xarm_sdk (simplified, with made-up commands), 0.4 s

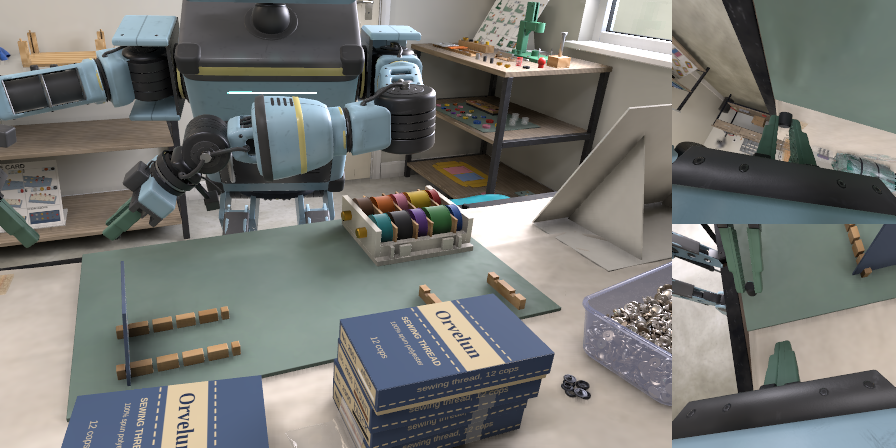R 516 -352 85, -12 48 -87, 97 25 0, 0. L 453 -250 68, -5 -75 -66, 99 7 -15, 17. Base. Camera 1252 16 454, -89 10 -44, 9 100 2
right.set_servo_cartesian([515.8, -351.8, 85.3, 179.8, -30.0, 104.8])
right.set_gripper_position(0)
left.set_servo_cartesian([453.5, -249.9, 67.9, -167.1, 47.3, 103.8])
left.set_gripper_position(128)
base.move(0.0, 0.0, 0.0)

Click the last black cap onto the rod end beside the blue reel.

right.set_servo_cartesian([511.9, -313.5, 83.0, 179.8, -30.0, 104.8])
left.set_servo_cartesian([446.7, -185.0, 81.2, -149.8, 45.4, 128.1])
left.set_gripper_position(0)
